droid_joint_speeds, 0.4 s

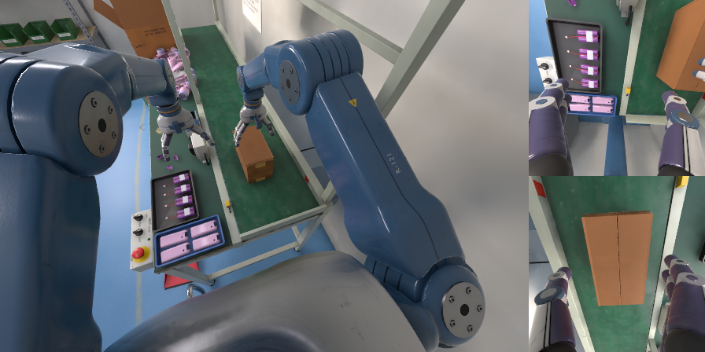R joints 123 -6 64 4 -58 -87, 663 -175 949, -1 0 -100, 0 100 0, 126, tips 0 -75 146, 12 74 147, -12 74 147. L joints 133 -20 69 16 -63 100, 624 62 1010, -2 -1 -100, 4 -100 1, 126, tips 0 75 145, 12 -74 147, -12 -74 147. Torso joints 724. Camera 146 -25 1474, 52 -20 -83, -34 -94 1

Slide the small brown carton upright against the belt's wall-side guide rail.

[-0.27, 0.02, -0.53, -0.04, -0.24, 0.02, 0.00, 0.000, 0.000, 0.000, 0.000, 0.000, 0.000, 0.000, 0.000, 0.000, 0.01, 0.00, 0.01, 0.00, 0.00, 0.00, 0.00, 0.000, 0.000, 0.000, 0.000, 0.000, 0.000, 0.000, 0.000, 0.000, 0.000]
